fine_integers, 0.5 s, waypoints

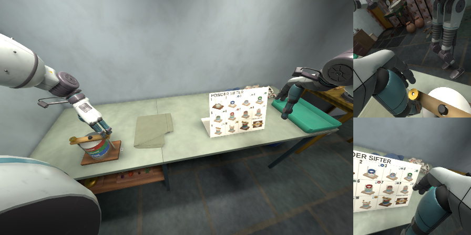R 751 -226 339, 0 0 -100, 100 0 0, 119, tips 21 -14 152, 30 130 154, 6 130 155. L 359 545 199, 1 0 -100, 8 100 0, 44, tips 22 -26 153, 30 -90 155, 5 -90 155. Base. Head 25 45. Camera 177 33 672, 65 30 -70, 42 -91 0
75124,-22581,33929,22208,22212,-19,11900,2132,-1358,15191,2994,12959,15360,575,13027,15451,35934,54484,19883,1274,31324,-13,4360,2182,-2581,15320,3013,-8988,15495,538,-8975,15464,0,0,0,4290,7782

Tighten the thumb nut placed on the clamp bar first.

75097,-22527,33973,22208,22216,-1,11900,2124,-1353,15192,2996,12954,15362,572,13023,15453,36301,53950,17906,1281,31276,-129,4391,2230,-2636,15315,3009,-8978,15497,535,-8964,15467,5,0,-1,4287,7782
